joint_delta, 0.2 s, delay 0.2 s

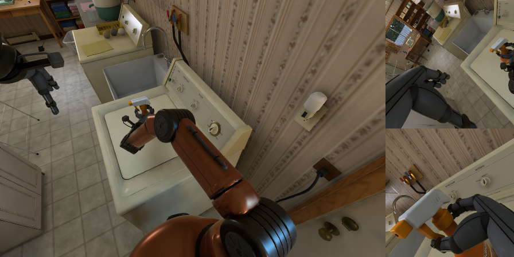R joints -5 82 10 70 42 -82 49, 704 -112 166, 100 0 -8, -1 -100 -7, 42, tips 11 10 104, 20 65 105, 5 63 105, -8 34 50. L joints -22 10 3 95 -39 53 36, 488 104 490, 0 0 -100, -100 0 0, 81, tips 13 10 103, 18 -89 104, 3 -89 105, -11 -90 102. Torso joints 329. Camera 47 -37 762, 55 -30 -78, -48 -88 0

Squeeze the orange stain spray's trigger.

R503497500504499502503485t505527494i499487498m499488497r500500499
